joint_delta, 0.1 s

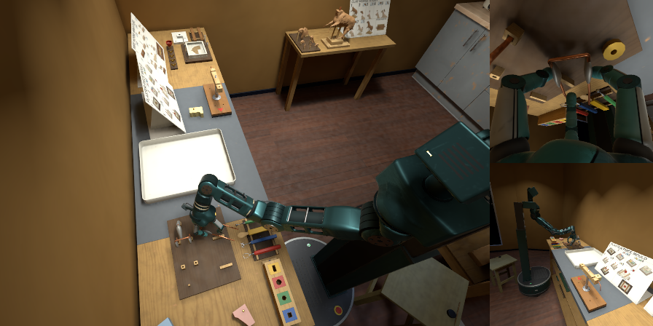R joints 37 49 64 34 -102 143, 518 -250 858, -24 22 -94, -94 -30 17, 55, tips 0 -39 153, 36 21 153, -24 14 150. Torso joints 583. Base. Camera 562 124 1863, -22 -53 -82, -95 30 6

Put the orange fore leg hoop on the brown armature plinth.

R499512507501481513484t500510498i486493497m501500500 B500500500
